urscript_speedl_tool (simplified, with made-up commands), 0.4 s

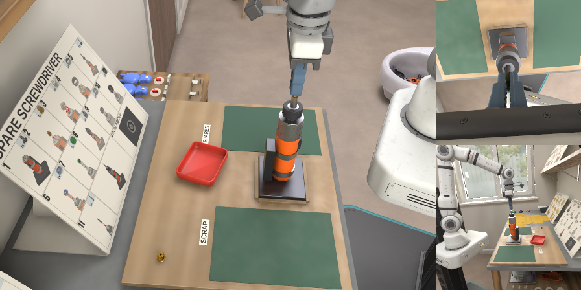R 147 461 631, 1 100 0, 6 0 100, 5. Camera 734, 1 70 72, 100 -1 0

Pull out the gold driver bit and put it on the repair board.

speedl(in_tool([0.028, -0.050, -0.026, 0.00, 0.00, 0.00]), a=5)
rq_move(254)
